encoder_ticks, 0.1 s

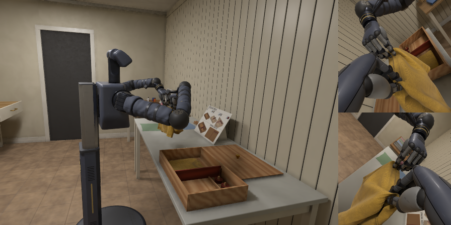R joints 74 58 -53 121 115 -63 -32, 420 -105 353, 13 29 -95, 0 96 29, 0, tips 15 39 125, 21 53 126, 3 49 126, -13 47 122, -27 49 109. L joints 100 51 -85 121 115 -44 -25, 420 29 353, 14 -29 -95, 0 96 -30, 0, tips 16 -40 125, 23 -54 127, 3 -49 126, -13 -47 122, -28 -49 109. Torso joints 723. Base. Camera -185 -1292 605, 43 88 -21, 90 -43 4
2885,2713,1447,3422,3351,1328,1685,0,15,39,125,21,53,126,3,49,126,-13,47,122,-27,49,109,3183,2630,1084,3426,3358,1544,1759,0,16,-40,125,23,-54,127,3,-49,126,-13,-47,122,-28,-49,109,723,0,0,2048

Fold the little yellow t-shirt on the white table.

2884,2716,1448,3422,3352,1328,1683,0,21,78,104,19,28,115,6,36,119,-13,47,121,-28,49,109,3185,2630,1084,3427,3357,1543,1761,0,20,-80,103,18,-29,115,6,-36,119,-13,-47,122,-28,-50,109,723,0,0,2107
